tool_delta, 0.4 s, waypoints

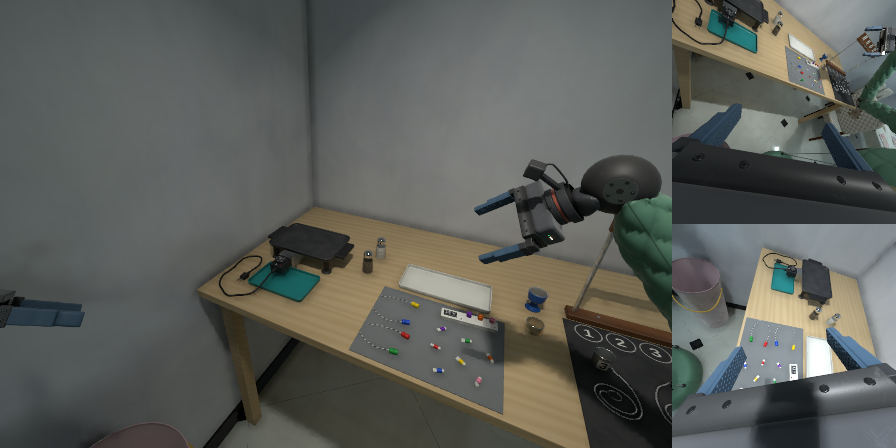R 295 287 520, -62 64 45, 20 -42 88, 110. L -409 337 348, 74 52 43, 66 -44 -61, 110. Camera 1448, 0 46 89, 100 0 0

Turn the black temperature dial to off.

R506504514500500500486
